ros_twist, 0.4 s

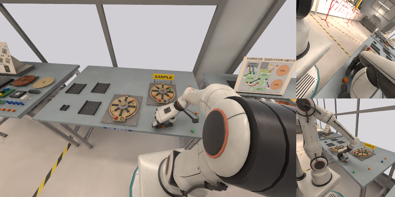R 321 1 3, -1 0 -100, 0 100 0, 15, tips 24 40 155, 25 93 157, 9 62 105, -14 58 94, -30 55 85. Base. Head -8 47. Camera 19 145 631, 68 -10 -73, -14 -99 0

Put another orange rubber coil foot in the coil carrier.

twist: {linear: {x: 0.000, y: 0.000, z: 0.000}, angular: {x: 0.00, y: 0.00, z: 0.00}}
gripper: {position: 0.008}
thumb: {thumb_x: 0.000, thumb_y: 0.012, thumb_z: 0.000}
index: {index_x: -0.001, index_y: -0.012, index_z: 0.001}
middle: {middle_x: 0.000, middle_y: 0.000, middle_z: 0.000}
ring: {ring_x: 0.000, ring_y: 0.000, ring_z: 0.000}
little: {little_x: 0.000, little_y: 0.000, little_z: 0.000}
cmd_vel: {linear: {x: 0.000, y: 0.000}, angular: {z: 0.000}}
head: {pan: 0.00, tilt: 0.00}
